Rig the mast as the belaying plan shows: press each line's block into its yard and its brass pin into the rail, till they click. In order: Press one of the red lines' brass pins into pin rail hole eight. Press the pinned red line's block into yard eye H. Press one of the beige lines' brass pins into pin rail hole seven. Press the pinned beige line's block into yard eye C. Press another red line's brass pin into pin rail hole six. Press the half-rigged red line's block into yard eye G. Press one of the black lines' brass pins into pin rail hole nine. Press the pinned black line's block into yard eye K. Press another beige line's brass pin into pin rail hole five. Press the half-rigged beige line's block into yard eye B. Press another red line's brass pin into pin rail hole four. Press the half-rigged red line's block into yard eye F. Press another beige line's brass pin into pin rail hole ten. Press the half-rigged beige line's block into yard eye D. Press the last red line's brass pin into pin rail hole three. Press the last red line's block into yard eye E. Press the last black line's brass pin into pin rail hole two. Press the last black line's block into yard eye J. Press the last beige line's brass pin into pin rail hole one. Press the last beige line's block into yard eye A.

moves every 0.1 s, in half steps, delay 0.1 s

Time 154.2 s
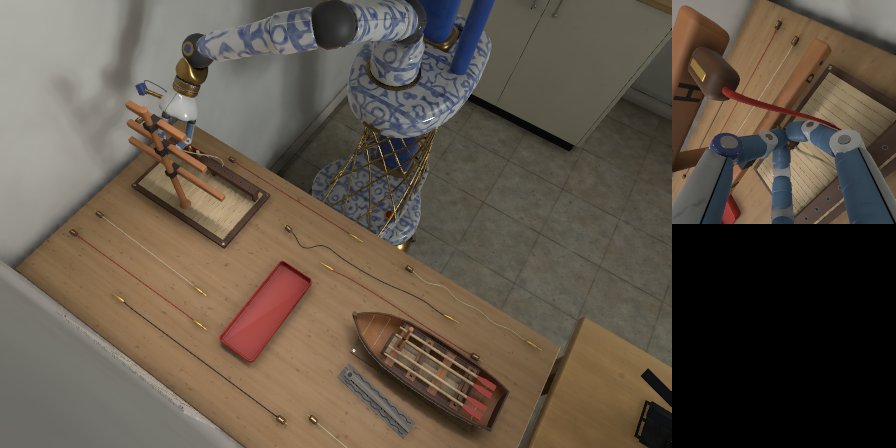C562 R407739430459576449538565566003t500496643i512504644m488504645e507662451

R492504501478500477500i483493491m518493490
R494506500473500482500
R496506496488500501500
R497504490505500516500
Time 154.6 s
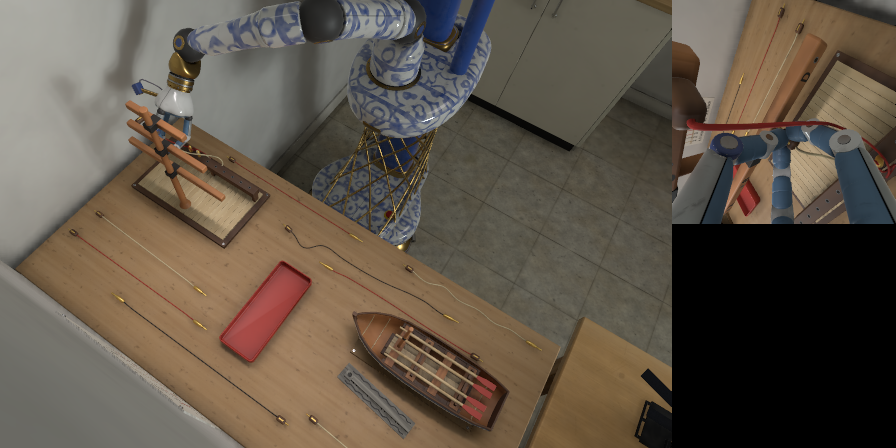C562 R406740431467572439544569558003t500497642i512504645m489504645e501663456

R499502490509500515500e521500479
hold
hold
R498504494
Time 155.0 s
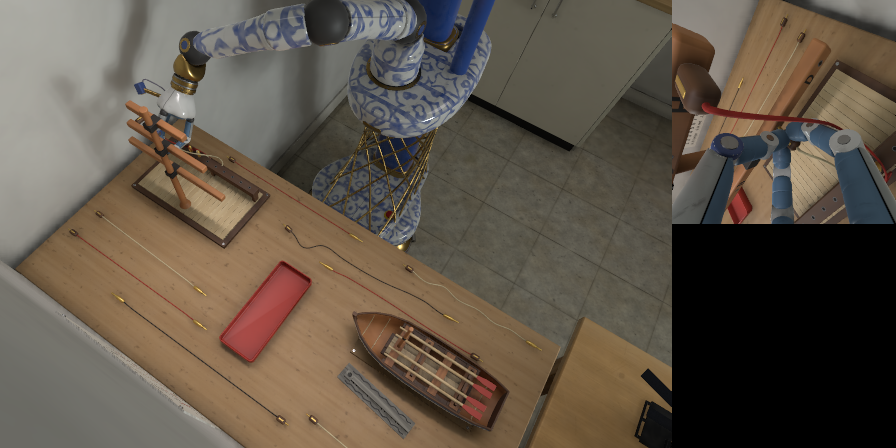C562 R406740431462572442540569560002t500497642i512504645m489504645e504662454

hold
hold
R500502496504500500500
R502502500506500498500
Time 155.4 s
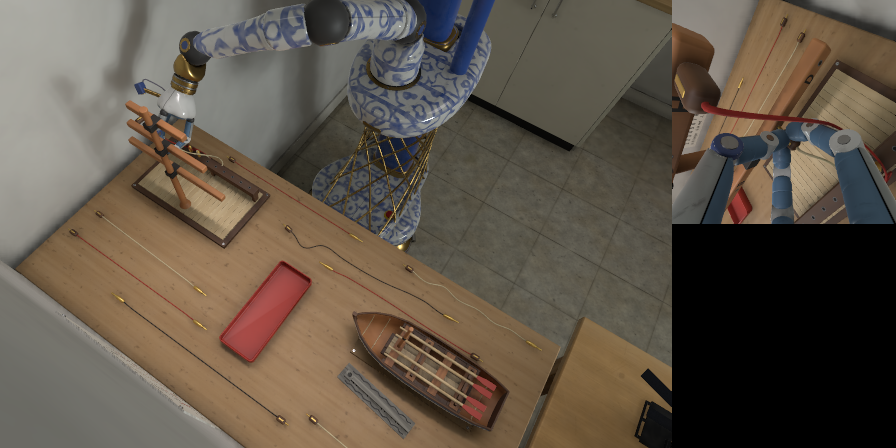C562 R407740431462572442540569560002t500497642i512504645m489504645e504662454

R507502508506500496500
R511500515508500495500
R511496517508500495500
R511496515506500496500
